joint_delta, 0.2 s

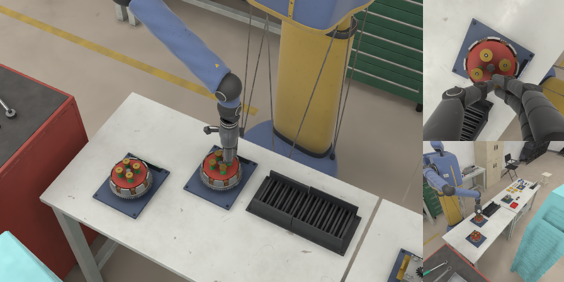R joints 92 4 -121 102 -60 -5 -28, 605 124 125, 0 0 -100, -82 -57 0, 0, tips 0 -9 173, 15 6 173, -15 13 178. Torso joints 900. Base. Camera 1535 887 1749, -46 -41 -79, -64 76 -3

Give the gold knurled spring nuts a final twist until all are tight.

R467516530492468476730500t500504499i500500502m500493497 T499 B500500500
